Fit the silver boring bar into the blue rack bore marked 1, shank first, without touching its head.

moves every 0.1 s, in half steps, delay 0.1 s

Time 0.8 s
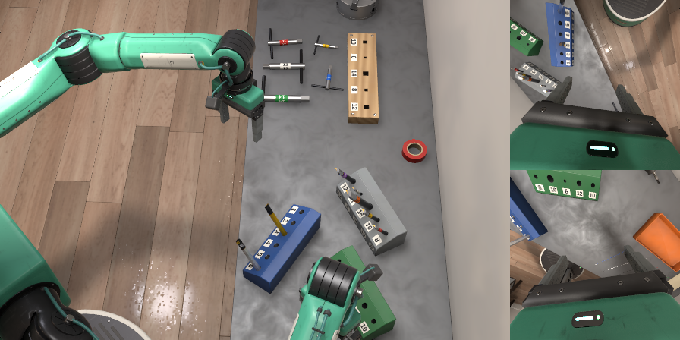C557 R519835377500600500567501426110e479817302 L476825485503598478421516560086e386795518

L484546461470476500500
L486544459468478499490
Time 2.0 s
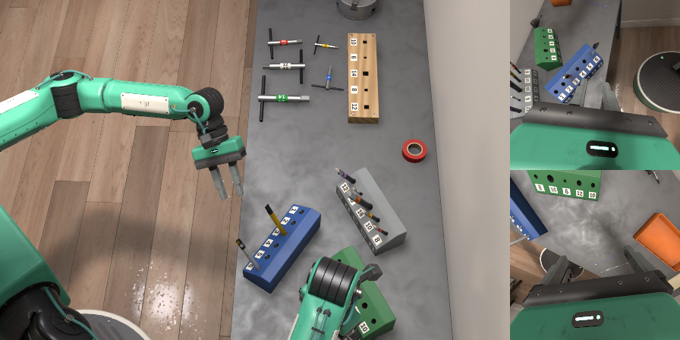C557 R519835377500600500567500426110e479817302 L470854460529565430406535493030e367838524

L497536458471476498500
L498536456470476500500
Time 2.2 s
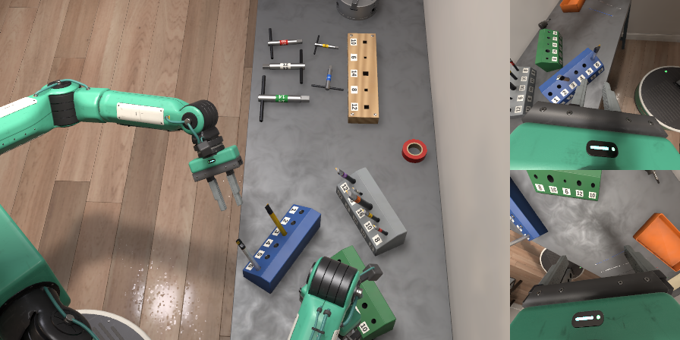C557 R519835377500600500567500426110e479817302 L470858455536557426408534481030e363845523

L501532458473478500500
L505526464476482499500
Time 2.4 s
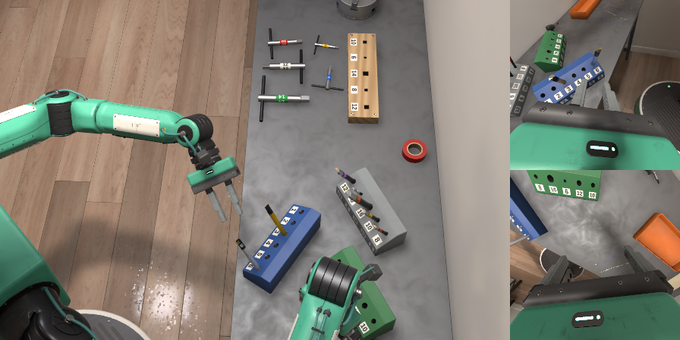C557 R519835377500600500567500426110e479817302 L471862451542549424410531470030e360852520

L504516471481486498500
L504510478488490499500
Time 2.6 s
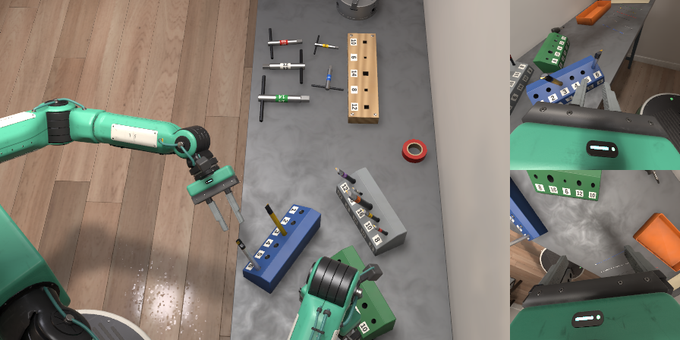C557 R519835377500600500567500426110e479817302 L472864447547543423412529463030e358856518

L502502487
hold
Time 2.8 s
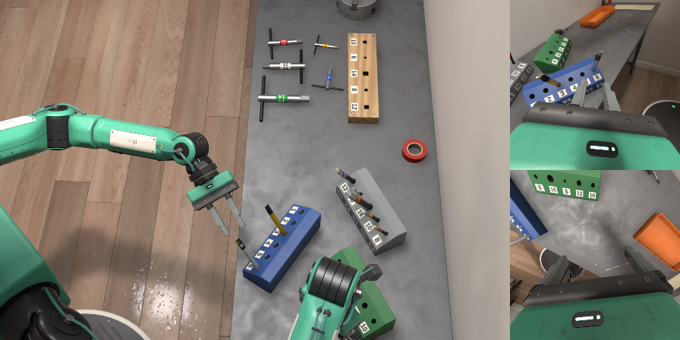C557 R519835377500600500567500426110e479817302 L472865446548542423413528461030e358857517

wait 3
L497498500
L494498501
hold
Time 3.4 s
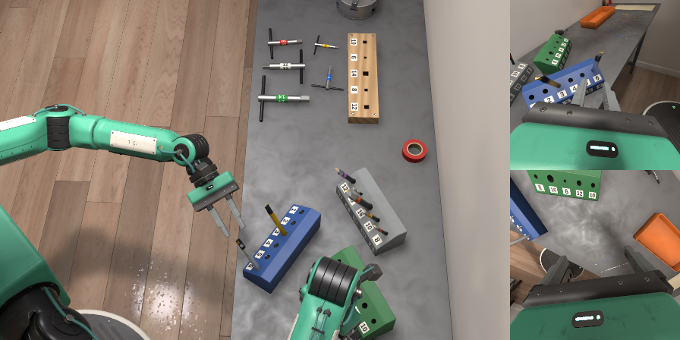C557 R519835377500600500567500426110e479817302 L472865446548542423413528461030e358857517

hold
L498496499
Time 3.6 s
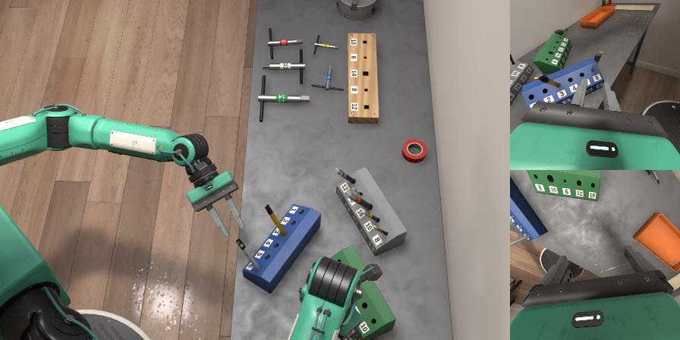C557 R519835377500600500567500426110e479817302 L472865446548542423413528461030e358857517

L501498496
L504500491
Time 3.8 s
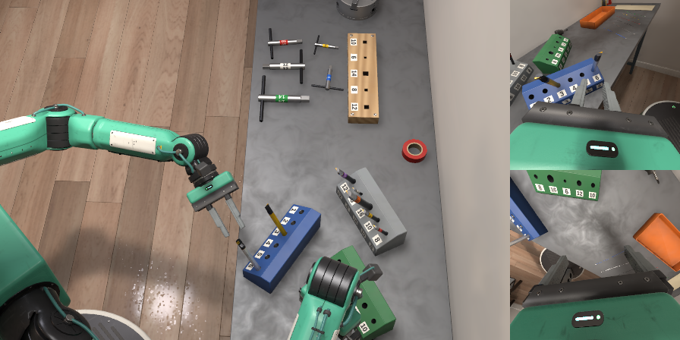C557 R519835377500600500567500426110e479817302 L472864446548542423413528461030e358857517

L510504480
L516506472498498499500
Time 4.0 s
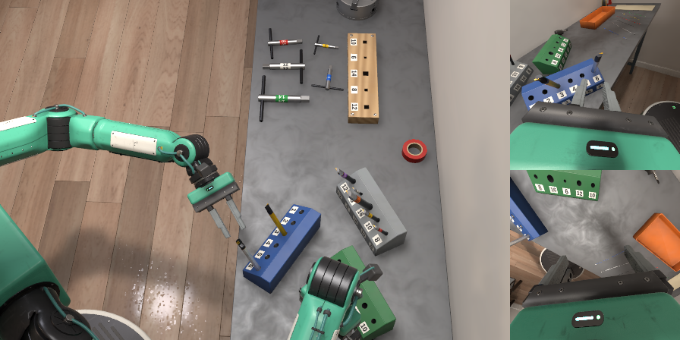C557 R519835377500600500567500426110e479817302 L473865444548542423413528461030e360857515

L522508464
L525510456
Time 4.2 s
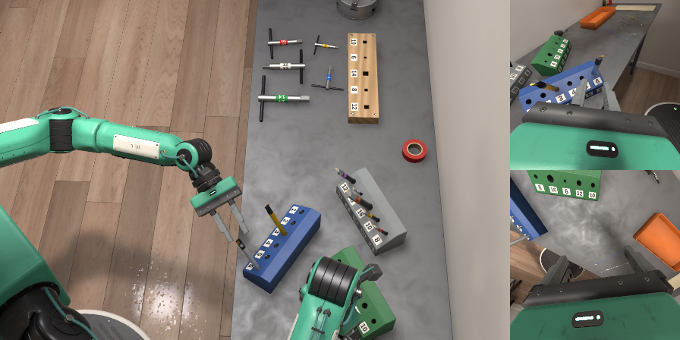C557 R519835377500600500567500426110e479817302 L475866441549541423413528460030e362858513

L525512454
L525512454
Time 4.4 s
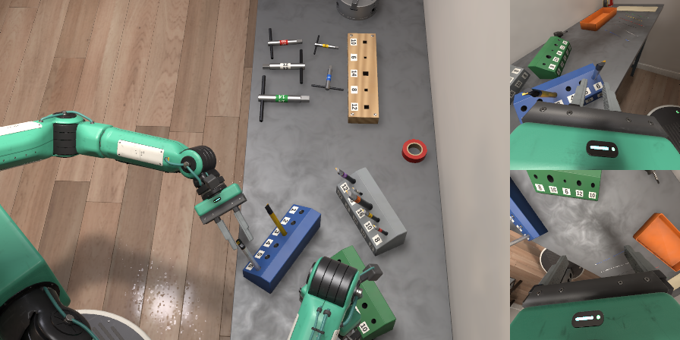C557 R519835377500600500567500426110e479817302 L478867436549541423413528460030e366859510

L520512460
L515508466
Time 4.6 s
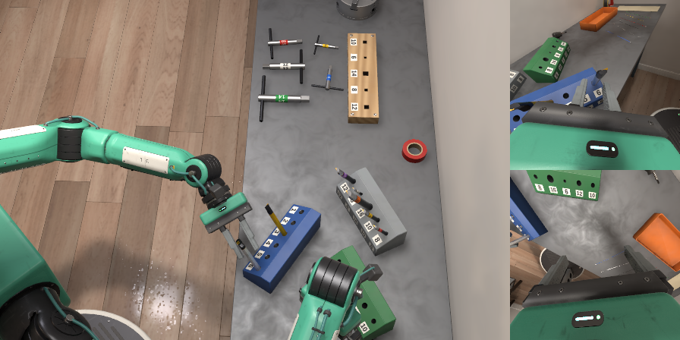C557 R519835377500600500567500426110e479817302 L481869431549541423413528460030e369859506

L510506477
L505502486
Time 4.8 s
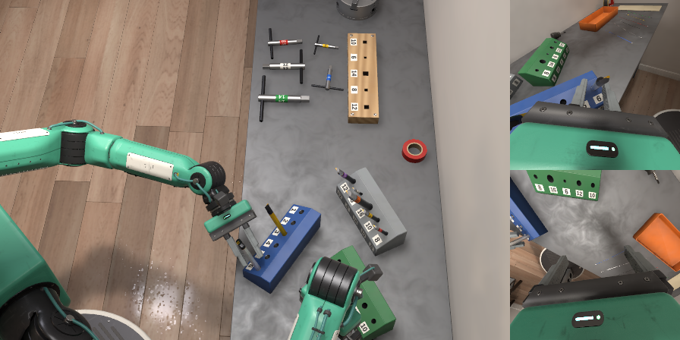C557 R519835377500600500567500426110e479817302 L483870428549541423413528460030e371859505

L501500496
L498498499
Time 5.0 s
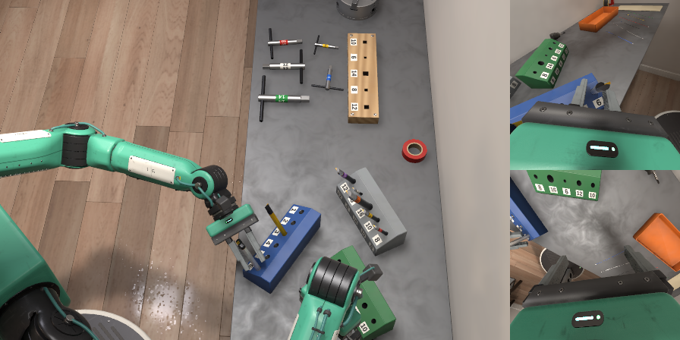C557 R519835377500600500567500426110e479817302 L484870427549541423413528460030e371859504

L496498499500500500470
hold
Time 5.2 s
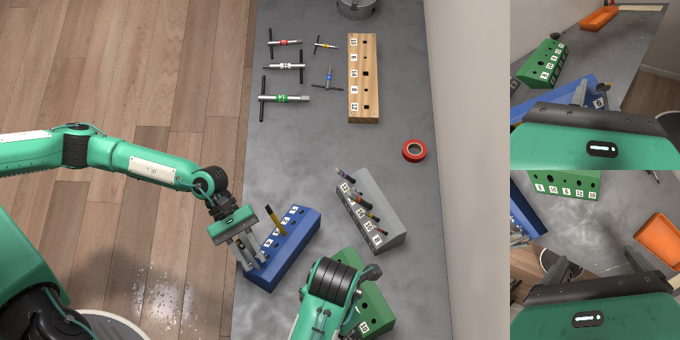C557 R519835377500600500567500426110e479817302 L484870427549541423413528460028e371859504

L497498500
hold
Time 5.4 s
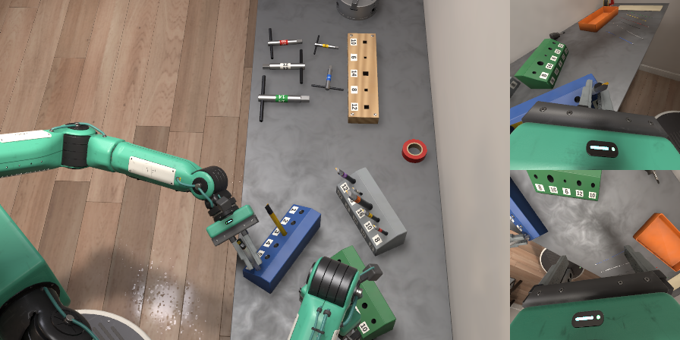C557 R519835377500600500567500426110e479817302 L484870427549541423413528460011e371859504

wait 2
L495490504
L491482506
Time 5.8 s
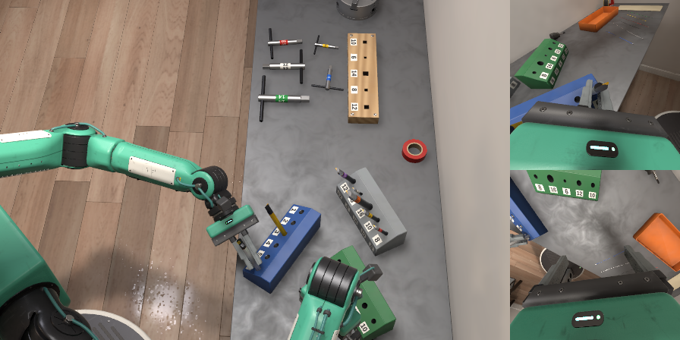C557 R519835377500600500567500426110e479817302 L483870427549541423413528460011e371859504

L484470511
R496496499 L480458513
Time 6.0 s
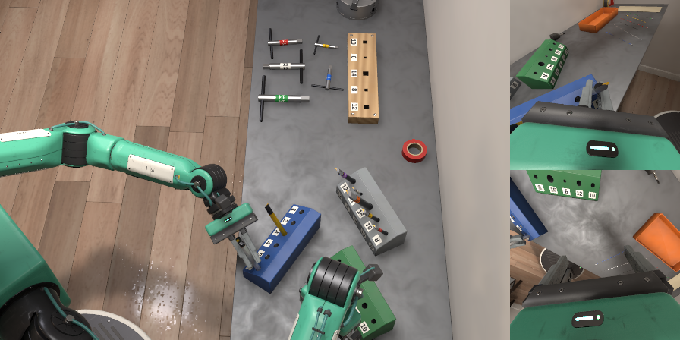C557 R519835377500600500567500426110e479817302 L482867428549541423413528460011e370858506

L476452515
L476452515
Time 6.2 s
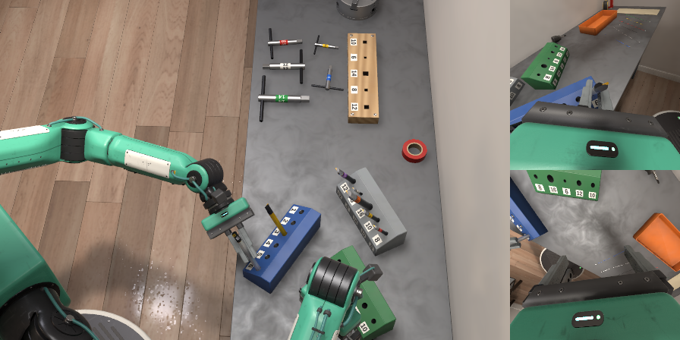C557 R519834377500600500567500426110e479817302 L480862429549541423413528460011e369856509

L479452514
L488452516
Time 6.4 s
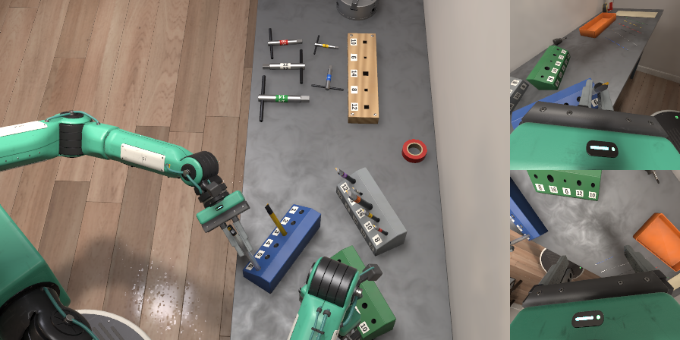C557 R519834377500600500567500426110e479817302 L478858431549541423413528460011e368854511

L507456520
L529460522500500500500
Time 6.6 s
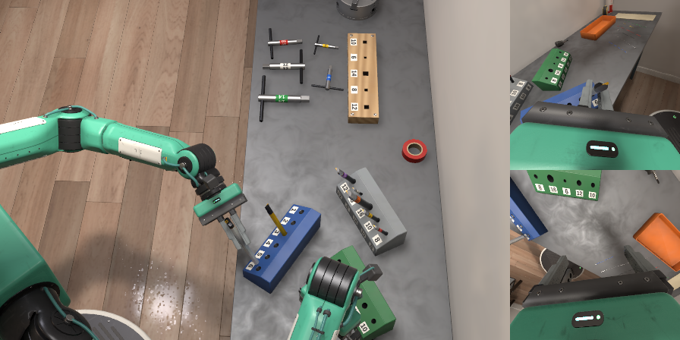C557 R519834377500600500567500426110e479817302 L478853433549541423413528460011e369852513

R497498500 L552464527
L568472536
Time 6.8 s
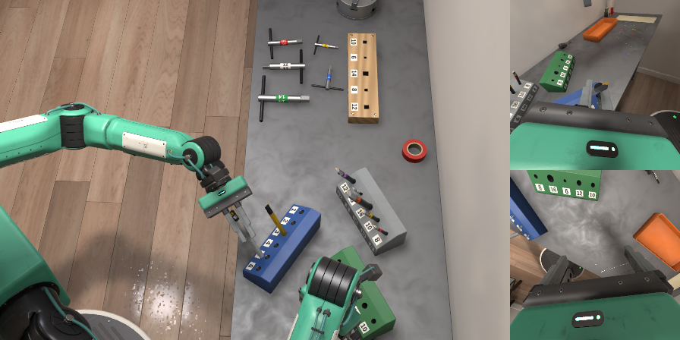C557 R519834377500600500567500426110e479817302 L484850436549541423413528460011e373849512

L568478549
L562486564
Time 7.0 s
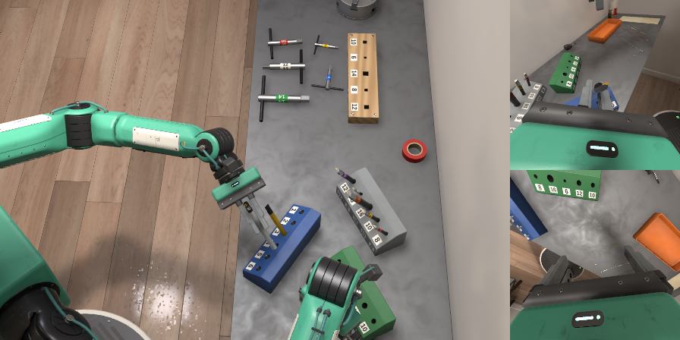C557 R519835377500600500567500426110e479817302 L492847441548541423413528460011e378846510

L549496574
L537502580
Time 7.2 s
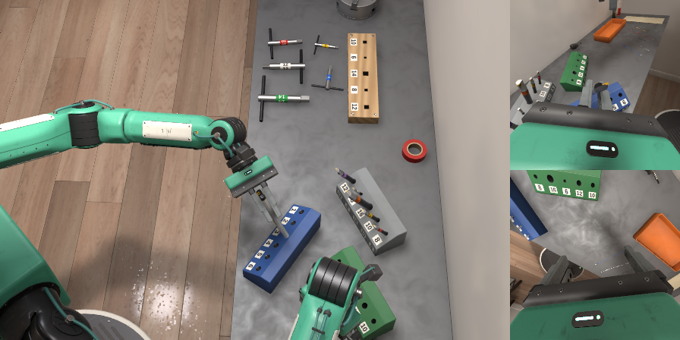C557 R519835377500600500567500426110e479817302 L498847449548541423413528460011e381843508

L522512584
L510518580
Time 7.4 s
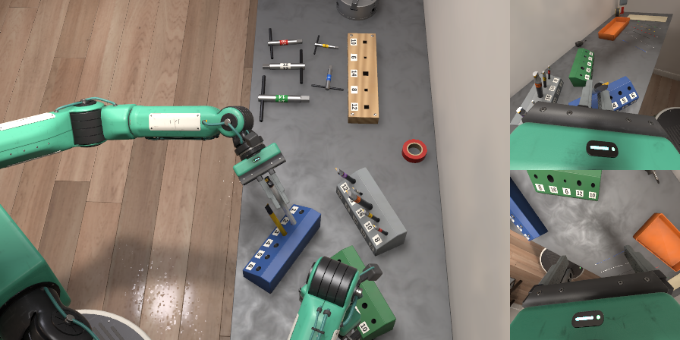C557 R519834377500600500567500426110e479817302 L501849457549541423413528460011e382841508

L505526566
L505528546
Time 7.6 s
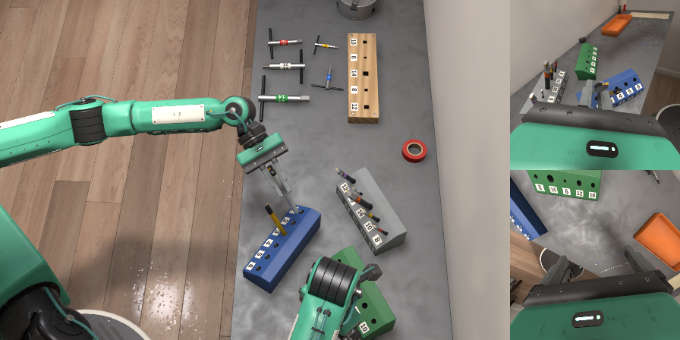C557 R519834377500600500567500426110e479817302 L502851465549541423413528460011e382841509

L505524524
L504516505
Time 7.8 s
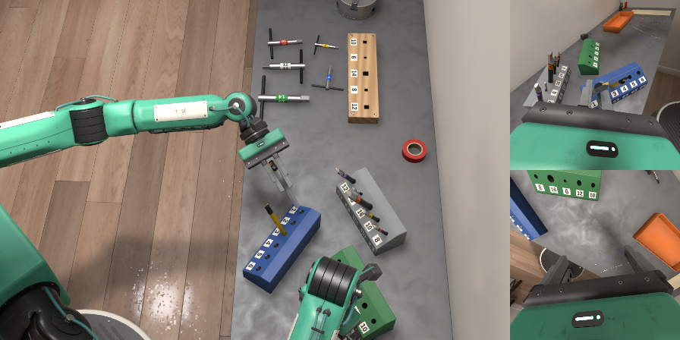C557 R519834377500600500567500426110e479817302 L502855468549541423413528460011e383841508

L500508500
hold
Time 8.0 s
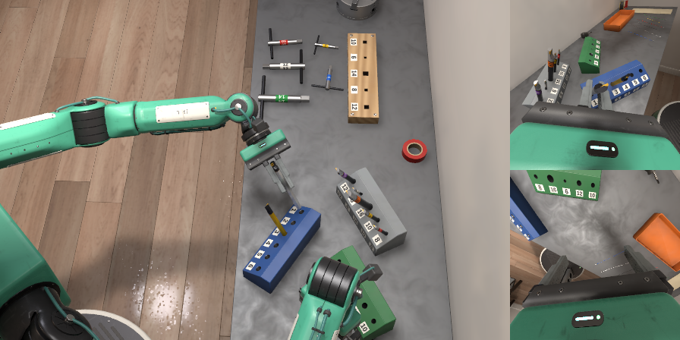C557 R519835377500600500567500426110e479817302 L503856468549541423413528460011e383841507

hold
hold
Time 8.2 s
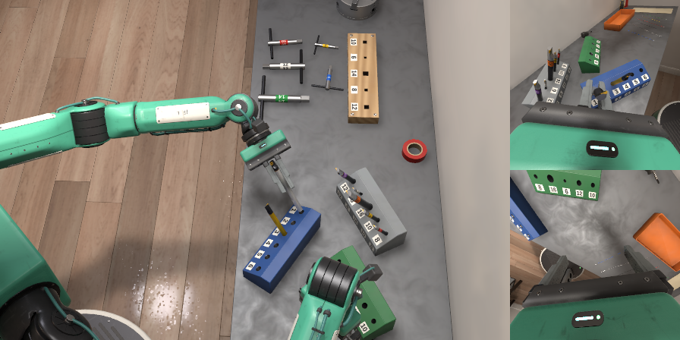C557 R519834377500600500567500426110e479817302 L503856468549541423413528460011e383841507

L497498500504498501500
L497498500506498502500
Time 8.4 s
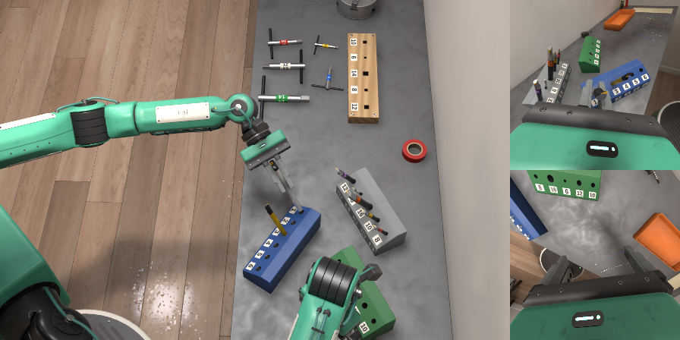C557 R519835377500600500567500426110e479817302 L503856468549542424413528460011e383841508

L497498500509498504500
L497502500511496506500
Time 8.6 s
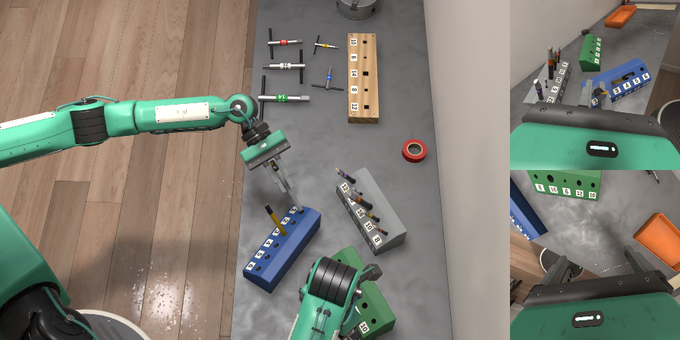C557 R519834377500600500567500426110e479817302 L503856468549545426413528460011e383840508

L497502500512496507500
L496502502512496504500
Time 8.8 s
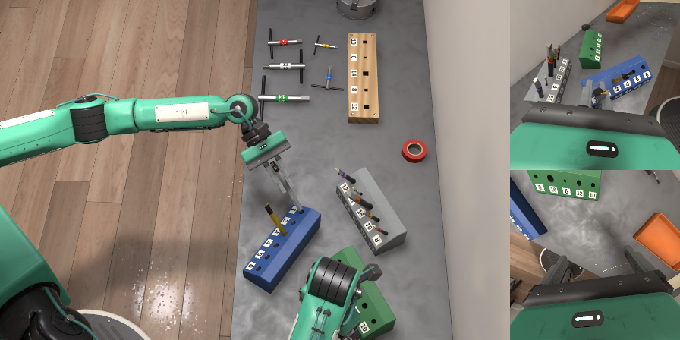C557 R519835377500600500567500426110e479817302 L503857468549550429413528460011e383838509

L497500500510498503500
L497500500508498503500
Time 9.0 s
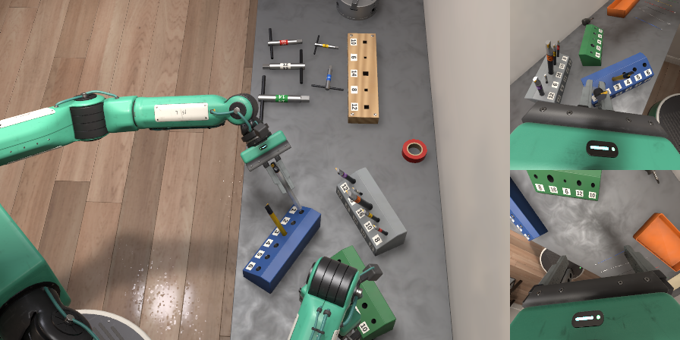C557 R519834377500600500567500426110e479817302 L503857468549553431413528460011e383837510

hold
hold
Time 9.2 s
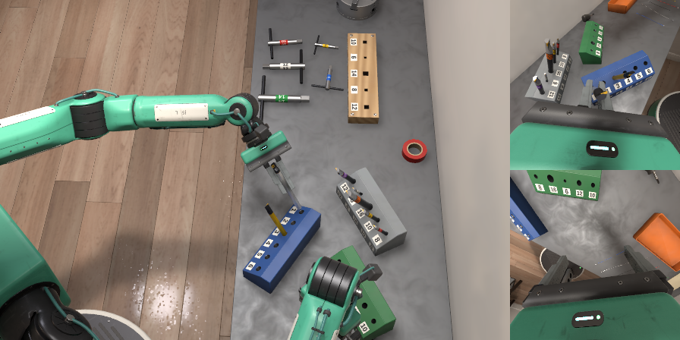C557 R519835377500600500567500426110e479817302 L503857468549555432413528460011e383837510

hold
L497498500
L500502497
